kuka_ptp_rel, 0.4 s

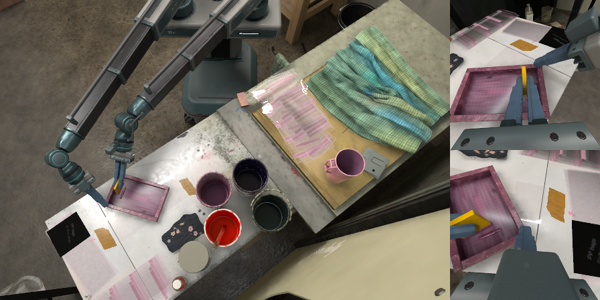R joints 23 220 238 41 -75 -74, 957 -385 34, 48 49 -73, 71 -70 0, 0. L joints -35 191 202 -28 -40 -145, 891 -330 71, 80 -19 -57, -22 -97 1, 6. Torso joints 419. Camera 1162 90 1153, -36 -2 -93, -3 100 -1

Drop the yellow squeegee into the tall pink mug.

R: GRIP(0.2)
L: PTP_REL {A1 2.57, A2 -37.8, A3 -38.1, A4 -13.10, A5 6.62, A6 11.19}
L: GRIP(0.0)
